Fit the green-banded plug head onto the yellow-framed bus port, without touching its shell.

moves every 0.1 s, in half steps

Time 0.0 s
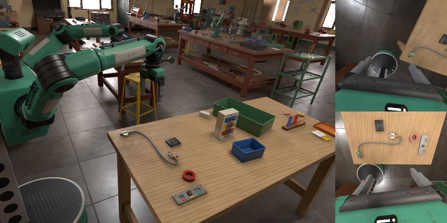C527 R488595472500600501566500425110e419555410 L429603583500600499566500425110e340562610

R496498500 L496498500
B500501499
B502504495
B504509489
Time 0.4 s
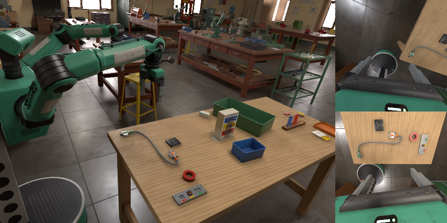C527 R488595471500600501565501424110e419556410 L429603582500600499565500424110e341562610

B505514483
B507518478
B509522473
B511526467
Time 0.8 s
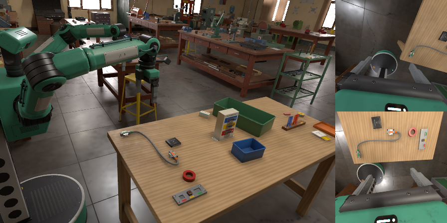C527 R482595467500600501560501420110e411555411 L432603583500600499560500420110e345562616

B512530462
B514534457
B516538452
B518542447
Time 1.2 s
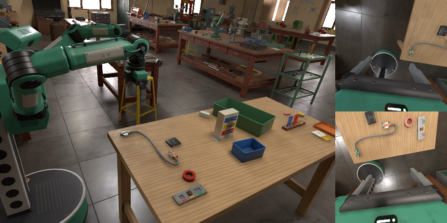C527 R472595460500600501549501413110e394555414 L437603581499600499548500412110e355562625

B520545443
B521548440
B523552435
B524554431
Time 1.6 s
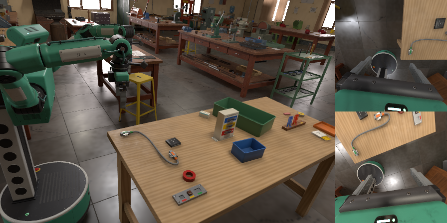C527 R457595453500600501532501405110e373555422 L445603579499600500532500405110e371562637

B526557428
B527559425
B527560423
B528563420
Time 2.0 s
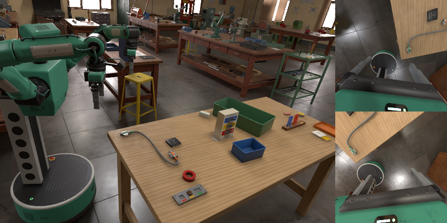C527 R436595449501600501510501400110e347555437 L453603574499600500509500400110e394562646

B530565418
B531566416
B532567414
B531568414
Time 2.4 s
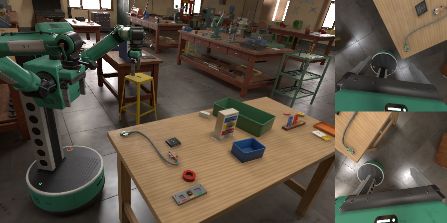C527 R413595449501600500484501401110e324556460 L460603566499600500484500401110e421562651

B532568413
B532568412
B532568413
B532569412
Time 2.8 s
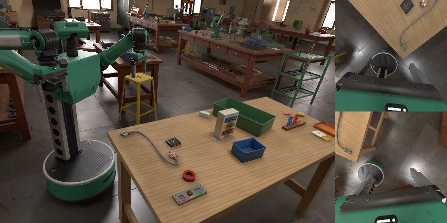C527 R389595456501600500459501409110e307556489 L466603556499600500459500409110e450562649

B532568413
B531566416
B531567415
B529564418
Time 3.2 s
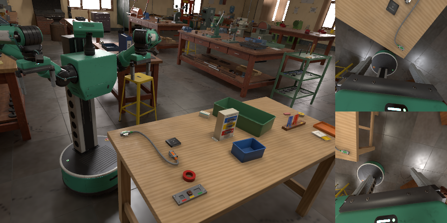C527 R370595468501600500438501422110e298556521 L469603546499600500437500422110e477562639

B528562421
B528561423
B527558426
B526556428
